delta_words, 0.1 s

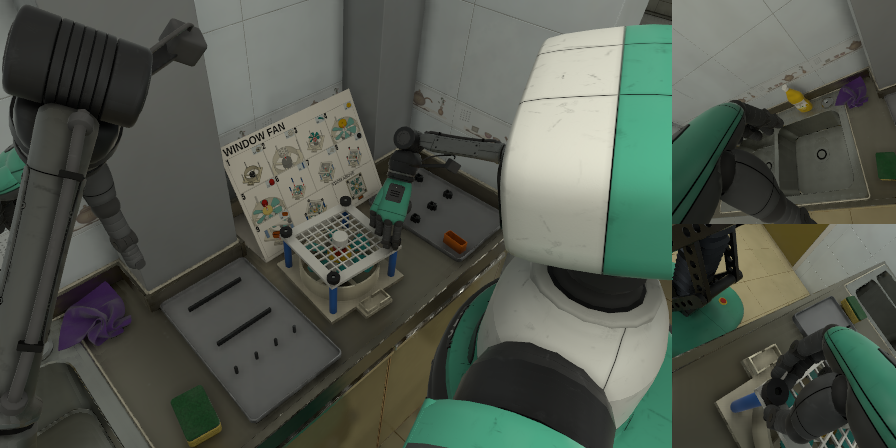R 134 810 812, -1 100 0, -37 0 -93, 24, tips 15 24 124, 24 65 126, 6 62 126, -10 40 66, -21 39 60. L -229 332 338, 0 100 0, 87 0 -49, 96, tips 15 12 123, 21 -106 124, 4 -106 125, -13 -107 122, -28 -104 102. Base. Camera 1719, 0 69 73, 100 -1 0

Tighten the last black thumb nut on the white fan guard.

R right 1 down 1 away 1 cw 16 close 18t501511498i499492498m500496498r500500497l500500497 L away 1 B500500500
